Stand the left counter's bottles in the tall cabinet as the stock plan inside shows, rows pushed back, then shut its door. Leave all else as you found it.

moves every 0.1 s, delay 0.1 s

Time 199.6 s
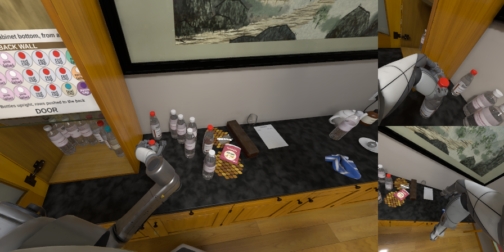C545 R610538299500600500528500596104t509490633i525612635m507613635r489613631e654535223 L453641358512555583599499486022t515469634i525430636m506432635r489453560e424646252 E516545

L456498464t501477493e461485457
L454498467t501477493e458480459
L453498474500500500500t501477493e460477464
L452497482t501477493e462475469
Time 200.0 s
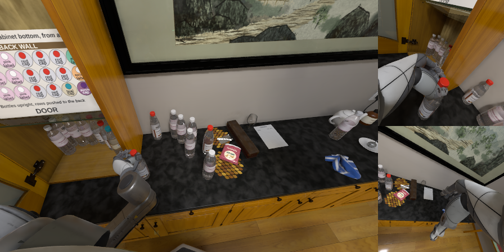C545 R610538299500600500528500596104t509490633i525612635m507613635r489613631e654535224 L434640344513554583599499485022t515469634i525430636m506432635r489453560e408640233 E516545

L450497493t501477493e463475479
L449497503500501501500t501477493m500508497e465476489
L449497512t501477493e467477497
L449497518t501477493e469478504
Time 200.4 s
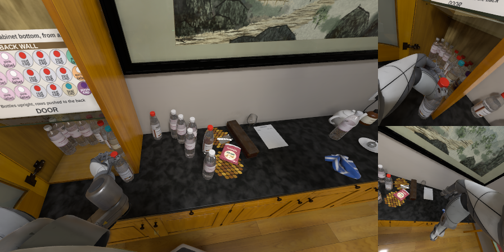C545 R610538299500600500528500596104t509490633i525612635m507613635r489613631e654535224 L413639343514555583599499484022t515469634i525430636m507432635r489453560e391628223 E516545

L449497522501500500500t501477493e472479509
L450497524t501477493e474481512
L451497525500500500500t501477493e482487512
L452497526500501500500t501477493e486490513
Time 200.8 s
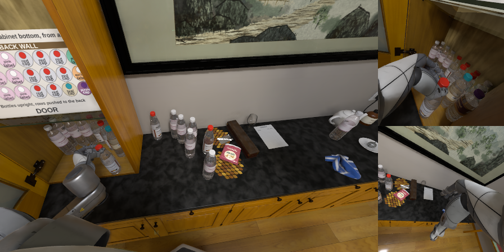C545 R610538299500600500528500596104t509490633i525612635m507613635r489613631e655535224 L392639353515554583598499483022t515469634i526430636m507432635r489453560e379619226 E516545

L452496526t501477493e484488516
L452496526500501501500t501477493e482485519
L455496527t501477493e483485521
L459497527501501500500t501477493e486487523
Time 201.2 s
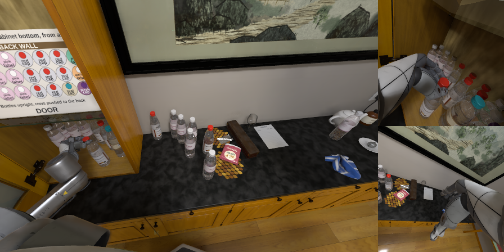C545 R610538299500600500528500596104t509490633i525612635m507613635r489613631e655535224 L372639365518555582598499480022t515469634i526430636m507432635r489453560e372613232 E516545

L471498528t501477493
L483498528500500500500t501477493
L492499529t501477493
L497501529t501477493e502504531
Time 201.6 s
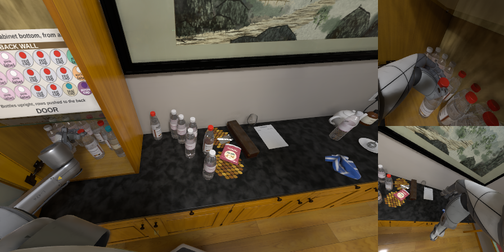C545 R610538299500600500528500596104t509490633i525612635m507613635r489613631e655535223 L361639378519554582598498478022t515469634i526430636m507432635r489453560e368610242 E516545

L500501525t501477493e503504527
L500500520t501477493e504504522
L500500515501500500500t501477493e504503517
L500499511t501477493e503502514
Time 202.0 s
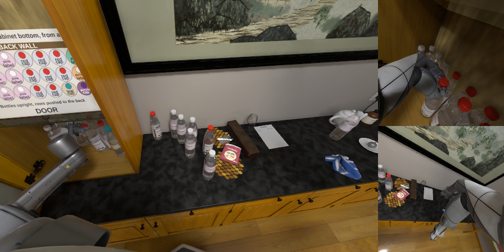C545 R610538299500600500528500596104t509490633i525612635m507613635r489613631e655535223 L360640388519554582598498479022t515469634i526430636m507432635r489453560e369611253 E516545

L500499508t501477493e503502512
L500499507t501477493e502502511
L501501504t501477493e502502507
L501502500t500483495i499510497m500506498
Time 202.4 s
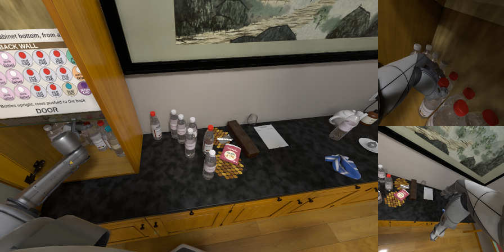C545 R610538299500600500528500596104t509490633i525612635m507613635r489613631e655534223 L360641393519554582598499479022t515469634i526430636m507432635r489453560e370612258 E516545

L501501498499500500500t500494499i500504499m500502499
L500501498t500501500i500499500m500499500
hold
Li499499500m500499500
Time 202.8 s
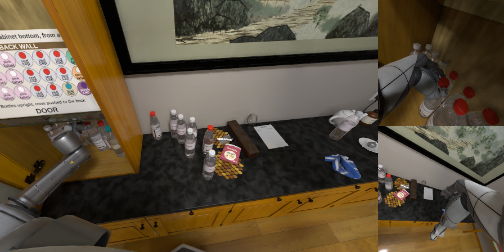C545 R610538299500600500528500596104t509490633i525612635m507613635r489613631e654535224 L360641393519554582598498479025t515471635i526428636m507431635r489453560e369612259 E516545

Lt500501500i499499500m500499500
Lt500503500i500497500m500497500
Lt499506500i500494500m500493500r500501503
Lt499506499m500492500r500503506
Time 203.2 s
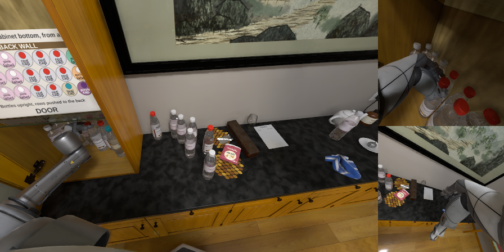C545 R610538299500600500528500596104t509490633i525612635m507613635r489613631e655535223 L360642393519555582598498479029t515473635i525426636m507429635r489453560e370612259 E516545

Lr500503507
Lt500501500m500497500r500502507
Lr500501505
Lr500500504
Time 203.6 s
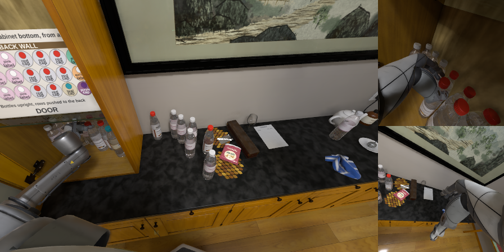C545 R610538299500600500528500596104t509490633i525612635m507613635r489613631e655535223 L360642393519554582598498479040t514478634i526421636m507422635r489456568e370612259 E516545

hold
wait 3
L501498498
hold
hold
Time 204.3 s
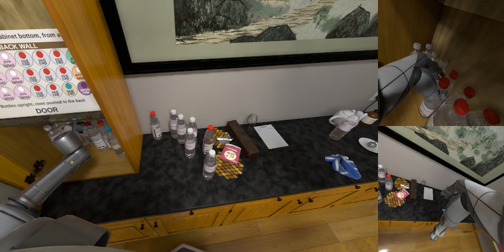C545 R610538299500600500528500596104t509490633i525612635m507613635r489613631e655535223 L360642393519554582598498479039t514477634i526421636m507422635r489456571e370612259 E516545

hold
L501496490
L503494479501499500500
L510493470
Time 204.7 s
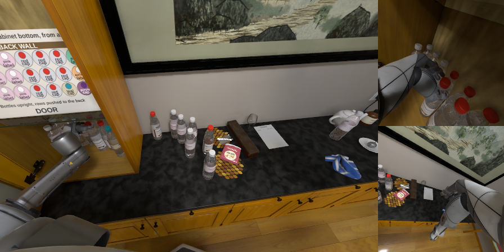C545 R610538299500600500528500596104t509490633i525612635m507613635r489613631e655535223 L360641390519554582598498479039t514477634i526421636m507422635r489456571e369612257 E516545

L519493465e501502471
L530495463501499500500e504505470
L539497464e510511472
L545498466501499500500e514514475
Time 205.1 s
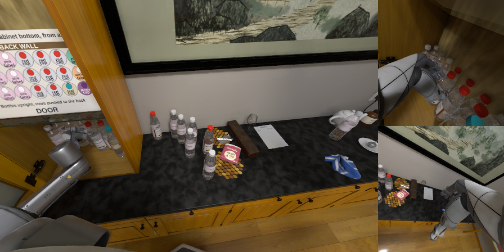C545 R610538299500600500528500596104t509490633i525612635m507613635r489613631e655535224 L370638376517554583598499481039t514477634i526421636m507422635r489456571e370613245 E516545

L547498468e517515478
L547498469501500500500e519516480
L547498469501500500500e520516482
L548499469e522517484
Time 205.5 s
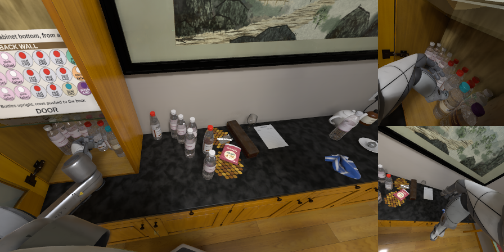C545 R610538299500600500528500596104t509490633i525612635m507613635r489613631e654535224 L389638362515553584598499482039t514477634i526421636m507422635r489456571e377619235 E516545

L548499471501500500500e525518486
L549499473e528519489
L551499475501500499500e530520492
L552499480501500499500e533521498
